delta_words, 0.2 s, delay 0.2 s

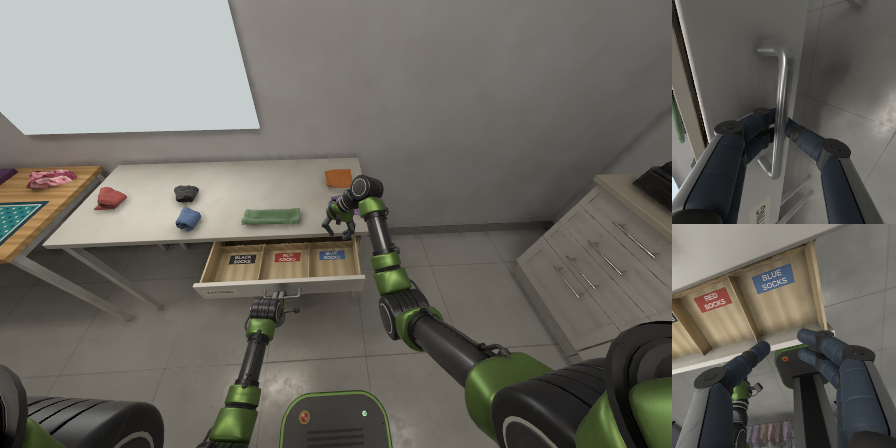R 9 658 530, -5 100 1, 99 5 -15, 30, tips 0 -24 146, 12 23 147, -12 23 147. L -216 895 390, -4 64 77, 3 77 -64, 0, tips 0 1 143, 12 -5 145, -12 -4 145. Base. Head -3 49. Camera 1600, 0 75 66, 100 0 0

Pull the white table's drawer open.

R right 0 open 1t500500500i500501500m500500500 L right 2 up 2 near 38 tipnear 1t500482489i500515492m500515492 B500500500 E499501
